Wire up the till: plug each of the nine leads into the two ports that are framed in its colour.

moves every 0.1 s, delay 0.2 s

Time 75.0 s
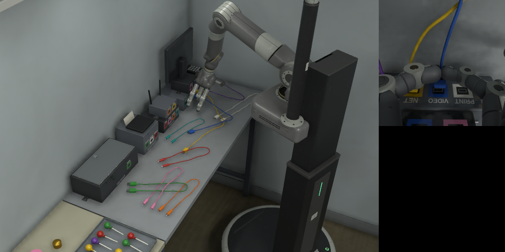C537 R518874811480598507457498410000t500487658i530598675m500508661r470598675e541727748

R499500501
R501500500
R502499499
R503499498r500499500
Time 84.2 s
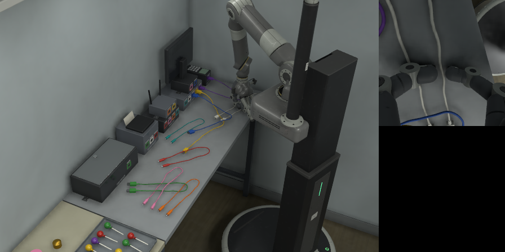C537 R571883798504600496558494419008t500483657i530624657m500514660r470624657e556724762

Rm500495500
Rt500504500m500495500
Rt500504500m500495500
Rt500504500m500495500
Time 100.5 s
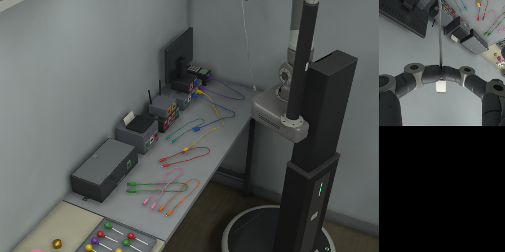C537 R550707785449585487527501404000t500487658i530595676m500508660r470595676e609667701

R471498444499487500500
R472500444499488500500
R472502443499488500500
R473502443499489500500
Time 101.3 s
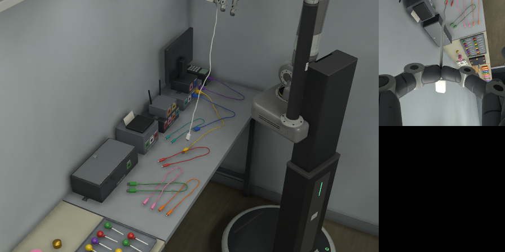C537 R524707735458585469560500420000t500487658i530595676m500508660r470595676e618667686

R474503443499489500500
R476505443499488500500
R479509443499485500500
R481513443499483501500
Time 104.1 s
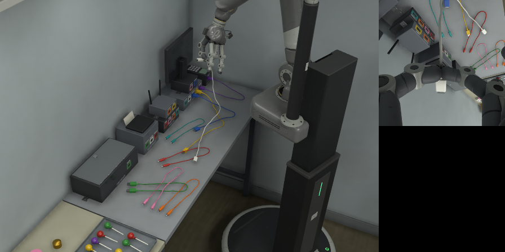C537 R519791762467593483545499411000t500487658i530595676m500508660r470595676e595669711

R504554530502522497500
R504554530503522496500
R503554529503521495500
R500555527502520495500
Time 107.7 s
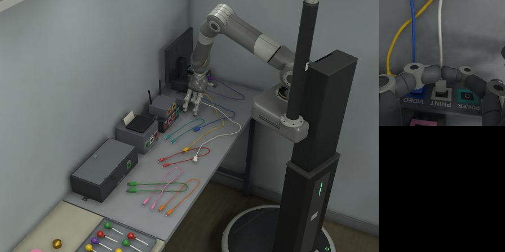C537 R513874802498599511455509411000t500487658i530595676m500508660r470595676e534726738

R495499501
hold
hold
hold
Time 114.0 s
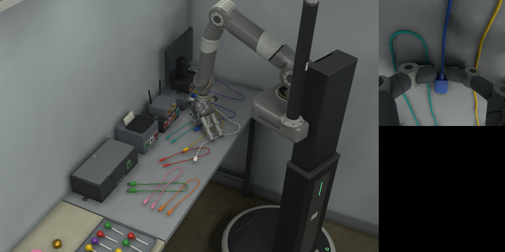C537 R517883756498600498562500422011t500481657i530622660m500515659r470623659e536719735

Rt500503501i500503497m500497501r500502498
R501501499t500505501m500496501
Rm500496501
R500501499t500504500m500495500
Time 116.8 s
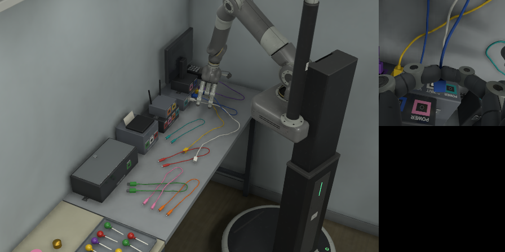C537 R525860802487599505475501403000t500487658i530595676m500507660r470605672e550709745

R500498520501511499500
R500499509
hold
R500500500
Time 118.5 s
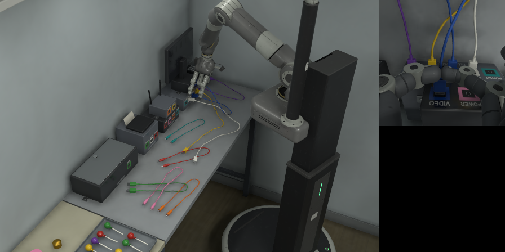C537 R520858817493600505454501411000t500487658i530595676m500507660r470605672e542720745

hold
hold
hold
hold
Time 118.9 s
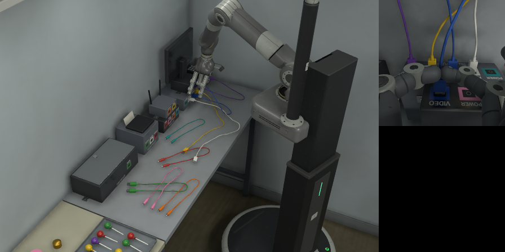C537 R520858817493600505454501411000t500487658i530595676m500507660r470605672e542721745

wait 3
R496499501500498501500
R495499501501496501500t500504498m500494496
R493499502501496501500t500503498m500494497
R490498503501496501500i500502499m500495497r500501499
R488498504i500504498r500503498
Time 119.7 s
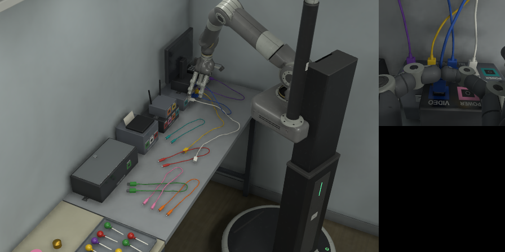C537 R520858817492600505456501410000t500487658i530595676m500507660r470605672e542721745

R487498504500499501500t500503498i500506498
R488499503i500506497r500502499
R489499502i500505498m500496498r500502498
R488499502i500504498r500503498
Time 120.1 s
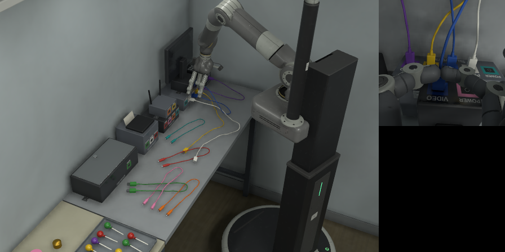C537 R518858818492600505459501409000t500486658i530599674m500507660r470607671e542721746

Ri500503498
Ri500502498r500500499
Ri500502498r500501499
Ri500502499r500500499
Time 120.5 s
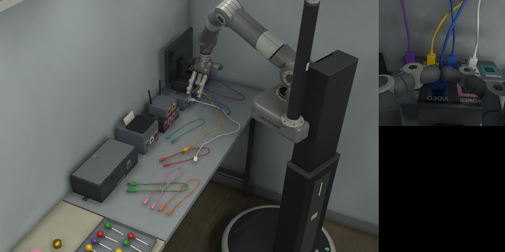C537 R518858818492600505459501409000t500486658i530604672m500507660r470611668e542722746

R488498503i500502499r500498501
R489498503
R491498502
R495498501
R497499500
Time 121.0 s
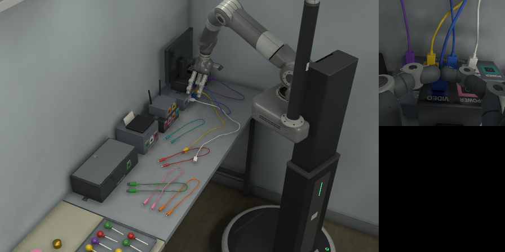C537 R518858818492600505459501409000t500486658i530607670m500507660r470608669e542722746

R500499500i500501500
Rt500502499i500505497m500499499r500504497
Rt500499499i500512492m500504499r500512492
Rt500497500i500515488m500508500r500514490
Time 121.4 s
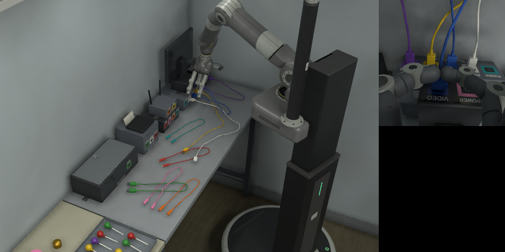C537 R518858818491599505459501409000t500485658i530608670m500507660r470608669e542721746

Rt500497499i500512490r500512490
R500500500t500497500
hold
Rt500498500r500502499
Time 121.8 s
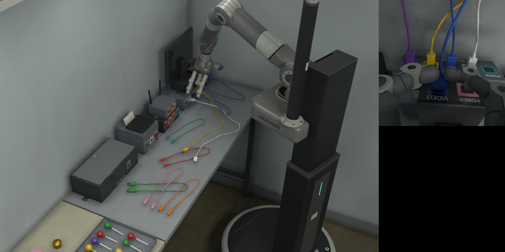C537 R518858818491599505459501409007t500484658i530622659m500514660r470621660e542721746

Rt500499500
hold
Rt500501500
hold
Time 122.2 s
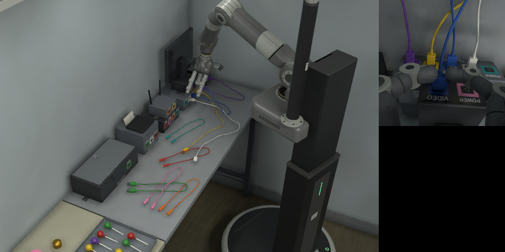C537 R518858818491599505460501409010t500482658i530624657m500515660r470626656e543721746

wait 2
R500497500
R501493499t500496501m500504500
R503488495500499500500t500493501m500507500
R503485488500497500500t500493500e507482493
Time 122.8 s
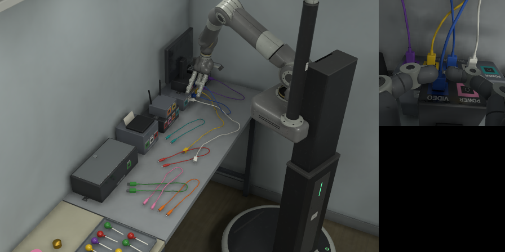C537 R518858818491599505459501409010t500483658i530624657m500515660r470625657e543720746

R499485475500493500500
R495489463499488501500
R488496451498483501500
R483503445498481500500
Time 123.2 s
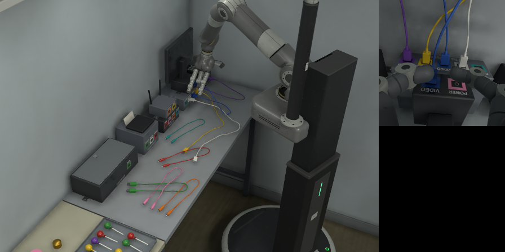C537 R519852813490599505464501407022t500476658i530624657m500522660r470625657e545713742

R481508441499479500500
R481510440498479501500
R481511440498479501500
R480513441498479500500e494498486
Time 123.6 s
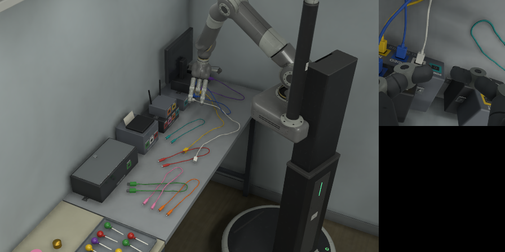C537 R512852789489599500492499400024t500475658i530624657m500522660r470625657e544706733

R480514441498480500500
R480513441498480500500
R480513441498479500500
R479514442497480500500
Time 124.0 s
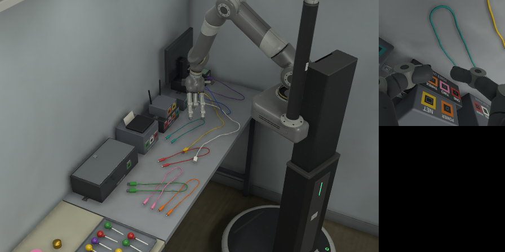C537 R503858763489599494524497403024t500475658i530624657m500522660r470625657e542705726

R478515449498482500500
R477514458498484500500
R481512471498488500500
R487509484499493501500
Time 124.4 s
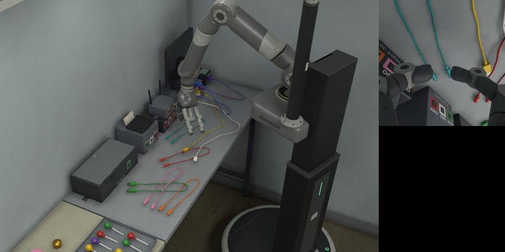C537 R494864738492599488552494415024t500475658i530624657m500522660r470625657e535708717

R494505494
hold
R500499499500500500500
hold
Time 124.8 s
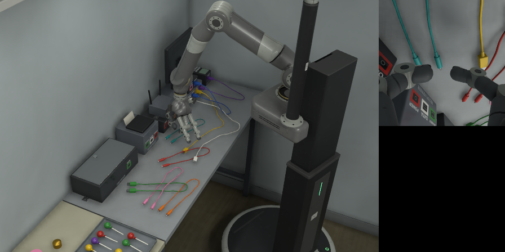C537 R487868729493599486562493422024t500475658i530624657m500522660r470625657e531713714

R500500500
hold
R500500501
hold
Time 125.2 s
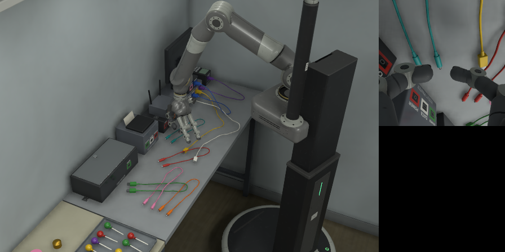C537 R487868729494599486562493422024t500475658i530624657m500522660r470625657e531713714

R501500501
hold
hold
hold
R500504502500502500500t500502500m500498499
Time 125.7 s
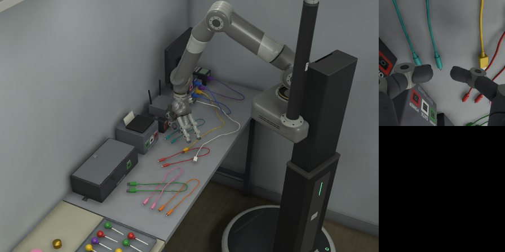C537 R488868730493599486562493422024t500475658i530624657m500522660r470625657e531713714

R499510504500504500500t500504499i500497503m500495498r500498502
R499518506500506500500t500501500i500500501m500499499r500499500e495513512
R499522507500507500500t500502500i500498502m500497499r500499501e494517514
R501521505500505500500t500502501i500501499m500499501r500502498e494517510
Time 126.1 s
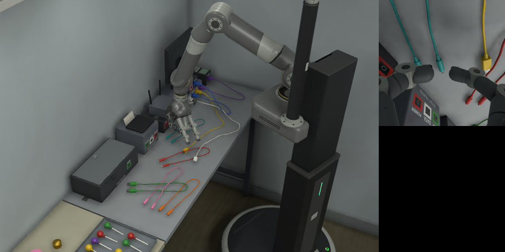C537 R487871731493599486559493419019t500477657i530624658m500519659r470624658e530714715

R500518502t500501500i500501499m500498500r500503497e495514507
R500514500t500501500m500500501e496511505
R500510500i500504496r500504497e497508504
R500506500e499504502
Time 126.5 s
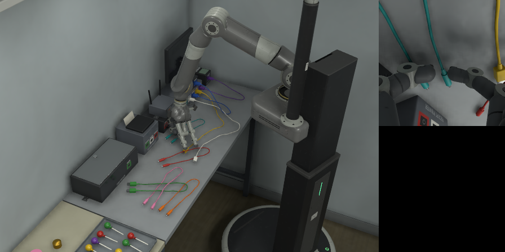C537 R487880732493599487554493416016t500479658i530622660m500518660r470622660e528721719

R500504500r500503497e499504501
Ri500504496r500501499e499503501
R500501500i500503497
hold
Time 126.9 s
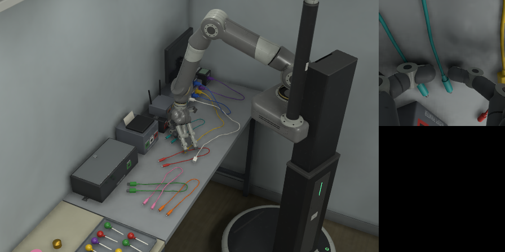C537 R487883732492599487554493416016t500479657i530622660m500518660r470625657e527724720

Rt500504501m500496500
Rm500495500
Rt500504500m500495500
Rt500504500m500495500
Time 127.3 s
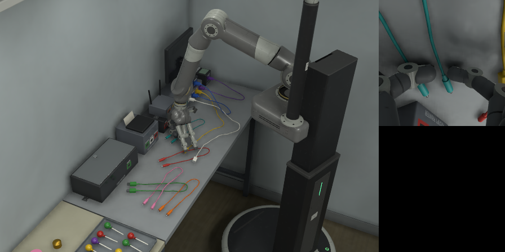C537 R487883732492599487554493416013t500481658i530621660m500517660r470625657e527724720

Rt500504500m500495500
Rt500504500m500495500
Rt500504500m500495500
Rt500504500m500495500
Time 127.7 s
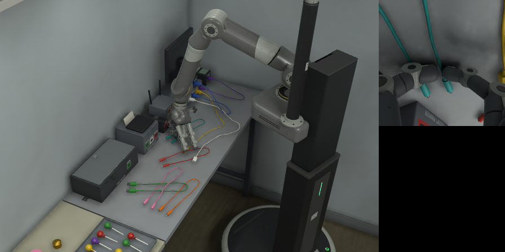C537 R487883732492599487554493416003t500485658i530621660m500511660r470625657e527724720

Rt500504500m500495500
Rt500505500m500495499
Rt500502499i500503497m500496498r500499501
Rt500504497i500501499m500493495r500495505
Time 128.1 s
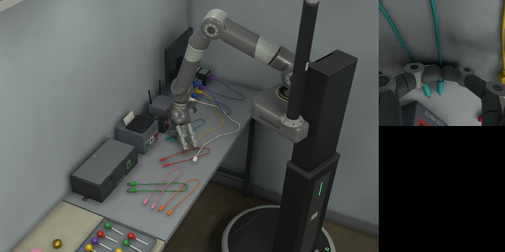C537 R487883732492599487554493416000t500487659i530621660m500508661r470625657e527724720

Rt500506496i500496503m500490494r500493506
Ri500493505m500490494r500493506
R501500500i500493505r500492506
R500496501i500494505r500492506
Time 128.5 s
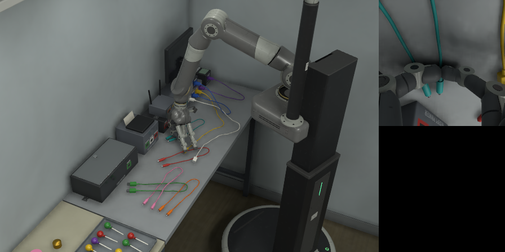C537 R487883732492599487554493416000t500487658i530617664m500507661r470622660e527724720

R499491502i500495504r500492506
R499489501r500492505
R500488500t500504498i500498501m500492496r500492505
R500492500t500503498i500501499m500494497r500492505
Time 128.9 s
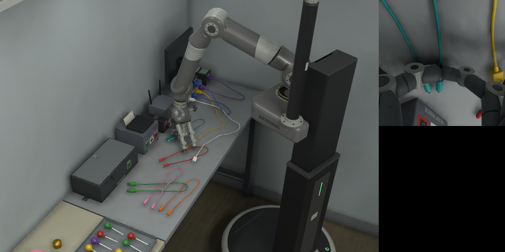C537 R487880732493599486554492416000t500487658i530610669m500507661r470613666e527723720

Ri500504497r500493504
Ri500507495r500497501
Ri500508495r500501499
Rr500503498
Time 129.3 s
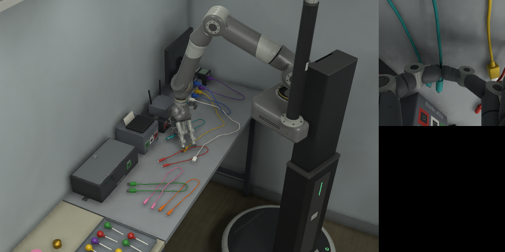C537 R487878732492599487554493416000t500487659i530607671m500507661r470603672e528720719

Ri500505496r500503499
Ri500502499r500502499
R500500499i500499501
hold
